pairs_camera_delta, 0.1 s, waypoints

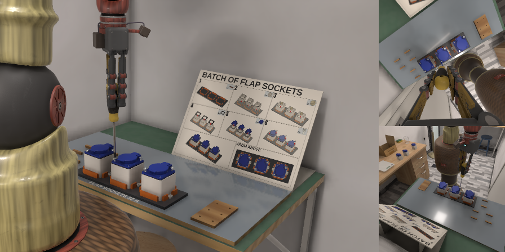R -192 -73 1150, -4 95 31, 44 30 -85, 31. Camera 559, 5 -95 -31

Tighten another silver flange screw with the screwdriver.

position x=+1 y=+2 z=+0 rotation rx=+0.8 ry=-16.4 rz=-4.9 grip=-9
